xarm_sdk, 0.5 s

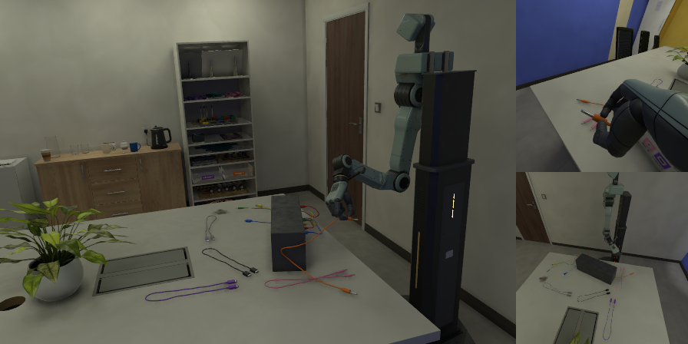R -47 468 947, -41 -11 -90, -27 96 1, 0, tips 22 42 129, 24 69 131, 8 54 76, -14 52 67. Base. Camera -1240 1452 1574, 87 -42 -26, -45 -89 -5
arm.set_servo_cartesian([-46.5, 468.2, 947.0, 179.5, -25.3, -164.1])
arm.set_gripper_position(0)
arm.move_thumb(22.4, 42.4, 128.8)
arm.move_index(24.3, 68.6, 130.9)
arm.move_middle(8.2, 54.1, 75.8)
arm.move_ring(-13.6, 51.5, 67.3)
base.move(0.0, 0.0, 0.0)

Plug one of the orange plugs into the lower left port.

arm.set_servo_cartesian([-11.8, 460.5, 930.7, 179.8, -25.3, -185.4])
arm.set_gripper_position(1)
arm.move_thumb(23.4, 50.4, 124.9)
arm.move_index(26.3, 59.6, 125.9)
arm.move_middle(8.3, 54.2, 76.4)
arm.move_ring(-13.5, 51.3, 68.0)
